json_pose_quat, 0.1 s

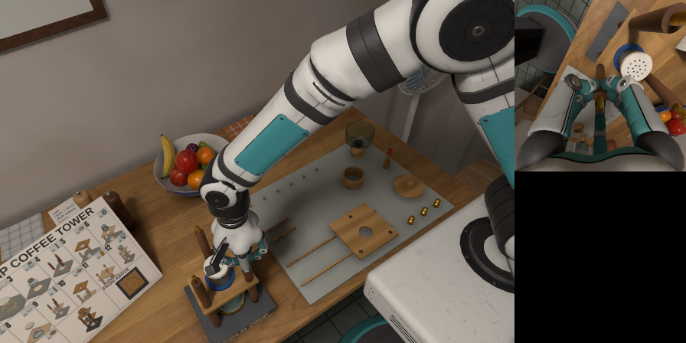R 380 350 258, 0 0 -100, 95 -31 0, 16, tips 0 -16 146, 15 -5 146, 9 13 146, -10 13 146, -15 -5 146. Base. Camera -6 464 949, 62 -29 -73, -51 -85 -10
{"arm": {"position": [0.380, 0.350, 0.258], "rotation": [0.001, -0.809, -0.588, 0.002], "gripper": 0.016, "thumb": [0.000, -0.016, 0.146], "index": [0.015, -0.005, 0.146], "middle": [0.009, 0.013, 0.146], "ring": [-0.010, 0.013, 0.146], "little": [-0.015, -0.005, 0.146]}, "base": [0.000, 0.000, 0.000]}

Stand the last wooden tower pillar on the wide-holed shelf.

{"arm": {"position": [0.379, 0.349, 0.256], "gripper": 0.001, "thumb": [0.000, -0.007, 0.142], "index": [0.003, -0.002, 0.140], "middle": [0.002, 0.004, 0.140], "ring": [-0.003, 0.004, 0.141], "little": [-0.003, -0.001, 0.140]}}
